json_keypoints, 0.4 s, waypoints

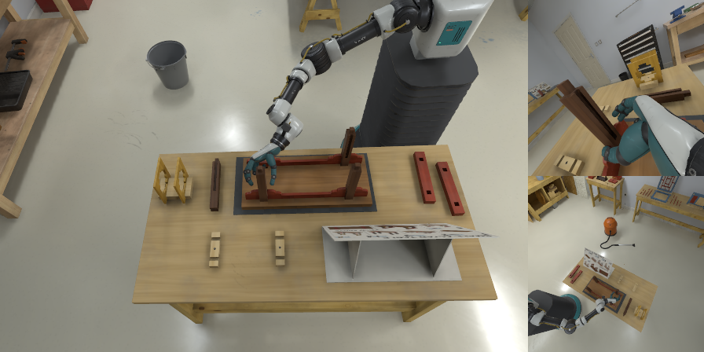R 559 -717 101, 90 -4 -43, -3 -100 2, 56, tips 15 11 125, 24 83 125, 7 82 125, -9 40 66, -21 39 59. Base. Camera 1177 -659 1156, -52 -4 -85, 2 100 -6
{"arm": {"points": [450.4, -712.0, 153.2, 559.8, -678.5, 100.5, 557.4, -754.8, 102.4], "thumb": [15.1, 11.2, 124.6], "index": [24.1, 82.8, 125.0], "middle": [6.6, 82.3, 125.2], "ring": [-9.5, 39.8, 66.1], "little": [-21.5, 39.0, 59.2]}, "base": [0.0, 0.0, 0.000]}

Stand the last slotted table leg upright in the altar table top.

{"arm": {"points": [417.3, -706.1, 176.5, 532.0, -680.3, 131.6, 521.4, -755.0, 125.5], "thumb": [15.3, 10.7, 124.0], "index": [24.1, 81.8, 125.0], "middle": [6.3, 82.9, 125.4], "ring": [-9.5, 39.8, 66.2], "little": [-21.4, 39.1, 59.2]}, "base": [0.1, 0.1, 0.000]}
